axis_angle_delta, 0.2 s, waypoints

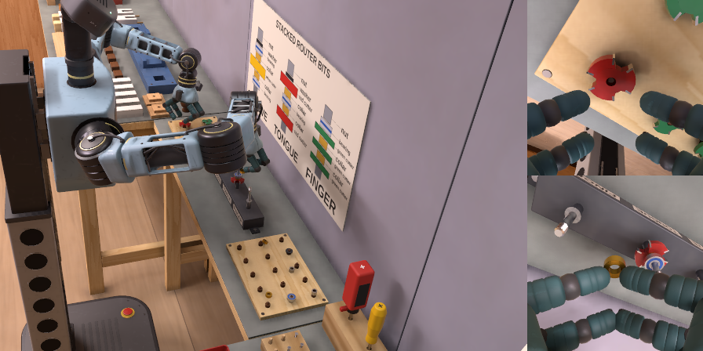R 474 -69 128, 15 8 -99, -52 85 -1, 6, tips 19 -11 109, 19 11 109, -19 6 107, -19 -6 107. L 381 370 40, -13 -12 -99, 67 -74 0, 32, tips 19 24 109, 19 -25 109, -19 -24 109, -19 24 109. Base. Camera 6 -1347 1044, 31 76 -57, 94 -32 9

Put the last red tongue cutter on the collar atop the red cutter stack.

right position: 0.5 4.3 0.0; rotation: 0.06 -0.01 -1.00 7.9; gripper: 0.0; thumb: 0.0 0.5 -0.3; index: 0.0 -0.8 -0.5; middle: 0.0 -0.4 -0.2; ring: 0.0 0.4 -0.2
left position: 0.0 0.0 0.0; rotation: -0.96 -0.24 0.17 0.1; gripper: 3.2; thumb: 0.0 0.0 0.0; index: 0.0 0.0 0.0; middle: 0.0 0.0 0.0; ring: 0.0 0.0 0.0
